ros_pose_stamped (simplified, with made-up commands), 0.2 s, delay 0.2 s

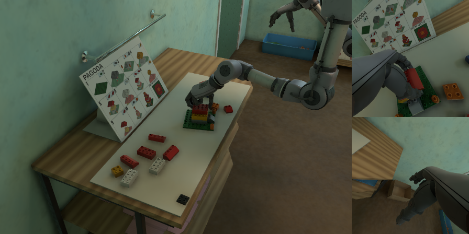R 402 -303 992, 1 -10 -100, 100 1 1, 96, tips 15 -12 123, 26 105 124, 5 106 125, -16 106 122, -40 102 103. L 438 341 828, 5 -8 -100, -87 -50 0, 58, tips 16 -7 124, 23 -79 125, 5 -79 125, -12 -43 56, -28 -41 51. Base. Camera -202 1265 1583, 52 -62 -59, -77 -64 0
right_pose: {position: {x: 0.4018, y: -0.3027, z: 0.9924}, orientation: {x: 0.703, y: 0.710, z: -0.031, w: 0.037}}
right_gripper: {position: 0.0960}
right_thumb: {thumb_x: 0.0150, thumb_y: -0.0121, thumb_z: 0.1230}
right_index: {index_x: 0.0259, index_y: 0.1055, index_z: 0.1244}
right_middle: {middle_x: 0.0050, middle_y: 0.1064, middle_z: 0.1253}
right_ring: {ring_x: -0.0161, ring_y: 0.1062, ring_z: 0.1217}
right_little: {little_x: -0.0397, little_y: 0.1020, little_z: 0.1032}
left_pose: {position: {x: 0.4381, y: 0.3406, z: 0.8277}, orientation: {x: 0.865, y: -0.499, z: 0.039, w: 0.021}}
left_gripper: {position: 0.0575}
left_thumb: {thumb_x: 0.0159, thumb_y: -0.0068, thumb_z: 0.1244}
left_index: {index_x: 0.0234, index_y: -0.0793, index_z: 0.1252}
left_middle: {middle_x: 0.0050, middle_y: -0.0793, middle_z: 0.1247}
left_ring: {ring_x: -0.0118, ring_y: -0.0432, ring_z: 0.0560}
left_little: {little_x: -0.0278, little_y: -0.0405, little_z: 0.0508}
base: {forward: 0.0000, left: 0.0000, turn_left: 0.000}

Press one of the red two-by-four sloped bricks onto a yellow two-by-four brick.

right_pose: {position: {x: 0.4008, y: -0.3032, z: 0.9925}, orientation: {x: 0.703, y: 0.710, z: -0.032, w: 0.037}}
right_thumb: {thumb_x: 0.0150, thumb_y: -0.0120, thumb_z: 0.1231}
right_index: {index_x: 0.0259, index_y: 0.1054, index_z: 0.1244}
right_ring: {ring_x: -0.0161, ring_y: 0.1062, ring_z: 0.1218}
left_pose: {position: {x: 0.4380, y: 0.3395, z: 0.8271}, orientation: {x: 0.866, y: -0.500, z: 0.023, w: 0.015}}
left_gripper: {position: 0.0601}
left_thumb: {thumb_x: 0.0159, thumb_y: -0.0058, thumb_z: 0.1244}
left_index: {index_x: 0.0234, index_y: -0.0805, index_z: 0.1252}
left_middle: {middle_x: 0.0050, middle_y: -0.0800, middle_z: 0.1243}
left_ring: {ring_x: -0.0117, ring_y: -0.0433, ring_z: 0.0561}
left_little: {little_x: -0.0276, little_y: -0.0406, little_z: 0.0509}
